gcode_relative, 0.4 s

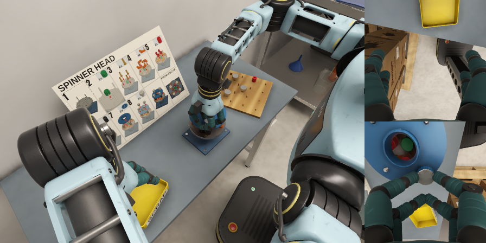R 371 66 163, 1 8 -100, -99 17 0, 17, tips 18 -16 130, 19 17 131, -19 5 126, -19 -4 125. L 351 389 316, 0 0 -100, 0 -100 0, 112, tips 19 66 131, 19 -66 131, -19 -66 131, -19 66 131. Base. Camera 184 406 739, 36 -44 -82, -82 -57 -5

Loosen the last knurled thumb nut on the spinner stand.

T1 G91 G1 X-13.6 Y-7.9 Z0.1 A0.0 B0.2 C49.9 S1.5
